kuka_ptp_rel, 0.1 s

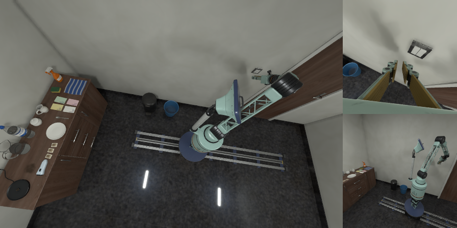R joints 19 17 113 57 40 76, 796 -77 456, 52 39 -76, 66 -75 7, 20. Torso joints 147. Base. Camera -567 349 1627, 36 10 -93, 52 -85 10

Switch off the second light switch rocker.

PTP_REL {A1 -0.10, A2 0.27, A3 -0.56, A4 1.37, A5 -1.27, A6 1.58}
